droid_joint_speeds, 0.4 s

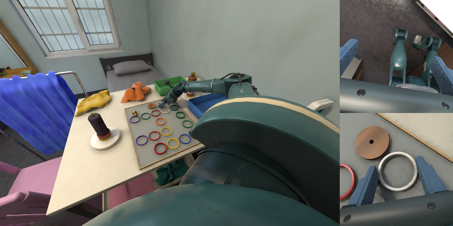R joints 63 75 -85 68 -48 35 -59, 546 -517 25, 64 29 -71, 42 -91 0, 57. L joints -18 136 45 112 136 -89 47, 351 225 343, 0 0 -100, 0 -100 0, 110. Torso joints 353. Base. Head -50 41. Camera 84 -64 489, 49 -58 -65, -76 -65 0

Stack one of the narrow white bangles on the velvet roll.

[0.51, 0.14, -0.24, 0.51, -0.49, 0.09, 0.60, 0.54, 0.00, 0.00, 0.00, 0.00, 0.00, 0.01, 0.00, 0.00, 0.002, 0.000, 0.000, 0.000, 0.00, 0.00]
